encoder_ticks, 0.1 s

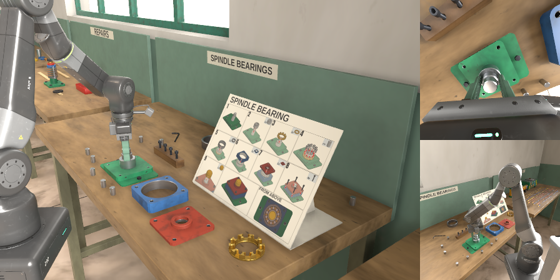R joints -61 29 103 0 47 50, 308 319 60, 0 0 -100, 19 -98 0, 39. Torso joints 464. Base. Camera 587 -873 576, 0 93 -37, 100 -1 -2
1350,2381,3224,2047,2585,2622,39,464,0,0,2048

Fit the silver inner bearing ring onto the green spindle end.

1348,2378,3223,2043,2591,2628,39,464,0,0,2048
